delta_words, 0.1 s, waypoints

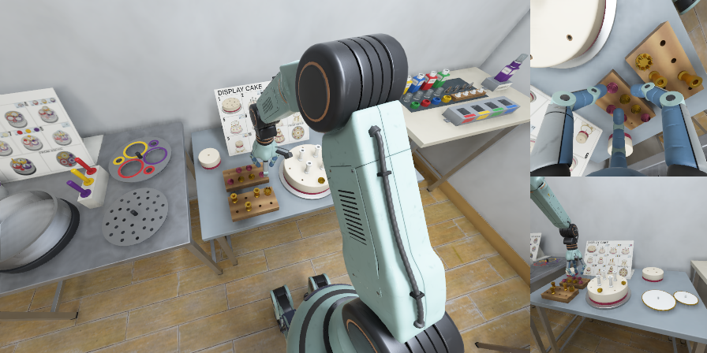R 0 624 477, 1 100 -1, -84 0 -54, 40, tips 0 -28 147, 24 14 146, -24 14 146. Base. Camera 746, 0 82 57, 100 0 0

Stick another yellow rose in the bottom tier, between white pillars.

R left 55 down 38 away 10 ccw 11 open 1t500499499i500500500m500500500 B500500500
